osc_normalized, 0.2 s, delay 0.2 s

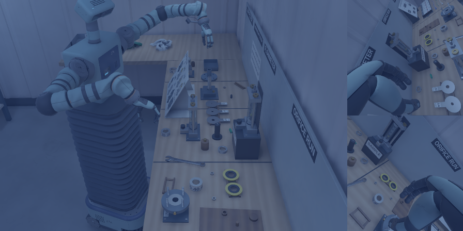R 470 -348 383, 0 0 -100, 94 35 0, 40, tips 12 13 104, 20 65 105, 5 66 105. L 488 365 431, 0 -1 -100, -78 62 0, 29, tips 13 -19 104, 20 -60 105, 5 -60 105. Base. Camera 1018 -1309 1148, -34 75 -56, 92 39 -4

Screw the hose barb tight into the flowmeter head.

[0.000, 0.000, 0.000, 0.000, 0.000, 0.000, 0.00, 0.000, 0.000, 0.000, 0.000, 0.000, 0.000, 0.000, 0.000, 0.000, 0.000, 0.034, 0.019, 0.000, 0.000, 0.000, 0.29, 0.000, 0.000, 0.000, 0.000, 0.000, 0.000, 0.000, 0.000, 0.000, 0.000, 0.000, 0.000]
